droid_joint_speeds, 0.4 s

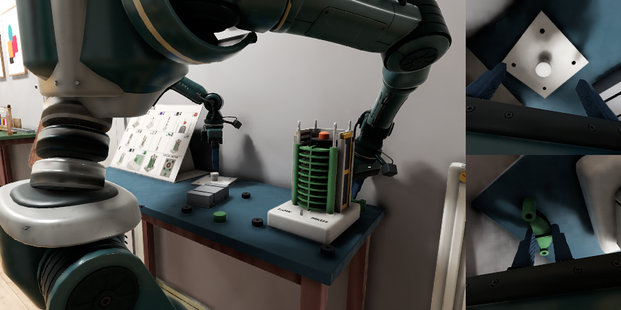R joints 83 29 -118 63 -63 47 -56, 568 -175 29, 7 30 -95, -98 20 0, 25. L joints 95 47 -123 97 -90 61 13, 460 261 74, 0 0 -100, -59 -81 0, 108. Torso joints 398. Base. Camera -184 -521 285, 67 72 -18, 73 -68 0

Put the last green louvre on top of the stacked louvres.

[0.15, 0.07, 0.00, 0.15, -0.02, 0.07, 0.10, 0.81, 0.00, 0.00, 0.00, 0.00, 0.00, 0.00, 0.00, 0.01, 0.000, 0.000, 0.000, 0.000]
